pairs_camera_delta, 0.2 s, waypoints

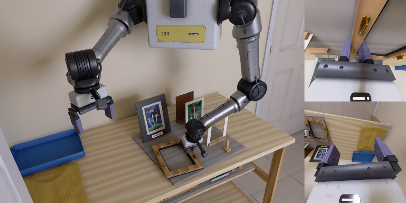R -169 57 707, 8 89 45, -73 36 -58, 94. L 191 243 1242, -4 67 74, -95 20 -24, 25. Base. Camera 854, -7 -88 -47

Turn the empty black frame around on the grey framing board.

R: position x=+0 y=+0 z=+0 | L: position x=+0 y=+3 z=+1 rotation rx=+0.0 ry=+0.0 rz=-0.1 grip=+22 | base forward=+0 left=+0 turn_left=+0.0
